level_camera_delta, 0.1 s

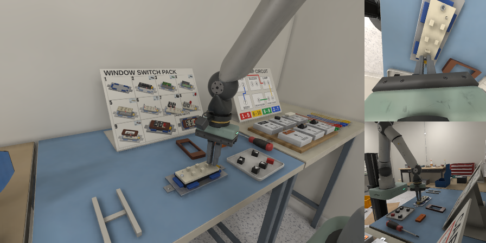R 109 303 479, 0 100 0, -83 0 55, 7. Camera 346, 2 36 93, 100 -6 0

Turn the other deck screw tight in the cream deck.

R500501500500556500493
